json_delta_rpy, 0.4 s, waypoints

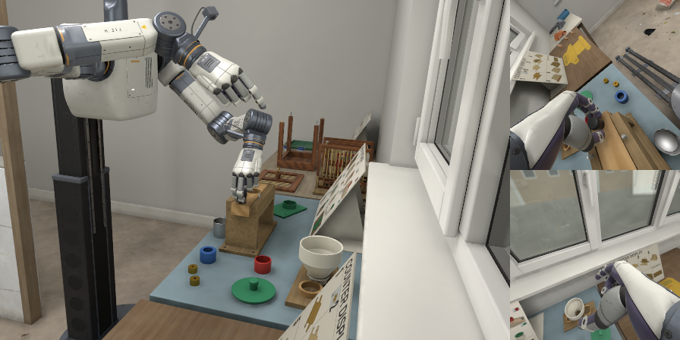R 565 -290 480, 46 51 -73, 75 -66 1, 56, tips 15 -2 124, 15 94 125, 6 43 75, -10 40 66, -21 39 59. L 492 -69 178, 2 10 -100, 1 100 10, 23, tips 15 -28 124, 25 -64 125, 6 -67 125, -10 -43 56, -22 -42 51. Base. Camera 819 -1155 585, -25 93 -28, 96 27 5

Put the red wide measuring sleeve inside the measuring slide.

{"right": {"position": {"x": -2.2, "y": 27.0, "z": -129.5}, "rotation": {"roll": -1.7, "pitch": 1.5, "yaw": 3.9}, "grip": 0.54, "thumb": {"thumb_x": 0.2, "thumb_y": 2.5, "thumb_z": -0.1}, "index": {"index_x": 0.0, "index_y": -1.5, "index_z": -0.1}, "middle": {"middle_x": 0.0, "middle_y": 0.0, "middle_z": -1.0}, "ring": {"ring_x": -1.0, "ring_y": 0.0, "ring_z": 0.0}, "little": {"little_x": -0.2, "little_y": 0.0, "little_z": -0.5}}, "left": {"position": {"x": 8.2, "y": 39.4, "z": 91.2}, "rotation": {"roll": -1.3, "pitch": 4.4, "yaw": 14.3}, "grip": 0.44, "thumb": {"thumb_x": 0.0, "thumb_y": 10.2, "thumb_z": 0.0}, "index": {"index_x": -0.6, "index_y": -11.2, "index_z": 0.1}, "middle": {"middle_x": 0.0, "middle_y": -8.8, "middle_z": 0.1}, "ring": {"ring_x": 0.1, "ring_y": 0.7, "ring_z": 7.1}, "little": {"little_x": 0.2, "little_y": 1.9, "little_z": 5.5}}, "base": {"forward": 0.0, "left": 0.2, "turn_left": 0.0}}
